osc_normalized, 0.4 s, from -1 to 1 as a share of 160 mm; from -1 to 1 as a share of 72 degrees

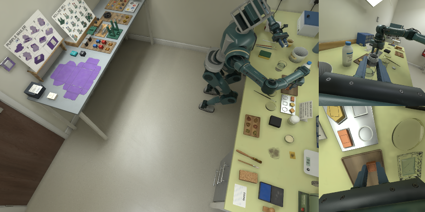R 499 -225 843, 1 -1 -100, -100 0 -1, 24. L 401 85 975, 43 -90 -6, -90 -43 0, 24. Base. Camera -112 -1313 2184, -22 42 -88, 94 32 -8

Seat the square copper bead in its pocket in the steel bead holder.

[-0.012, -0.428, 0.134, 0.000, -0.001, -0.007, 0.65, 0.000, 0.000, 0.000, 0.000, 0.000, 0.000, 1.00, 0.000, 0.000, 0.000]
